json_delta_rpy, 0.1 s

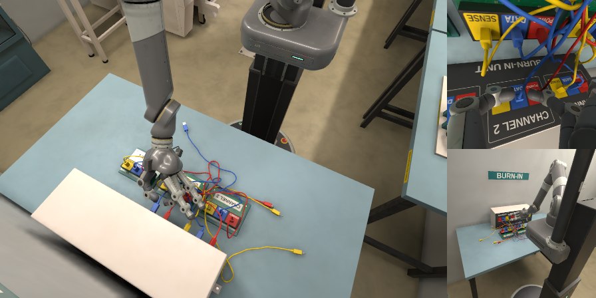R 663 -120 119, 68 23 -70, -6 96 26, 22, tips 0 -24 158, 30 124 157, 0 21 160, -30 125 157. Base. Camera 778 135 839, -44 -20 -87, -43 90 1

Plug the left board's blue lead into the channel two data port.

{"arm": {"grip": 0.08}}
